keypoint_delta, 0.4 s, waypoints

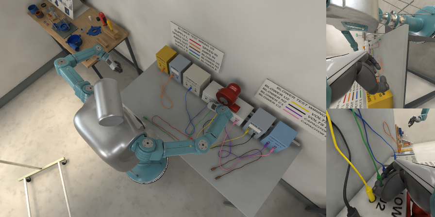R 238 1308 592, 34 84 43, -83 5 55, 1, tips 23 35 106, 18 58 107, 7 45 63. L -452 1219 917, 60 77 23, -36 0 93, 13, tips 17 -27 107, 17 -67 108, 7 -44 74. Base. Camera 1358, -10 91 41, 99 11 0

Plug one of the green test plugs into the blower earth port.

R501500500497500502505500498t499505498i501495498m500500500 L501500501502501495499501504t500500500i500500500m500500500 B500500500
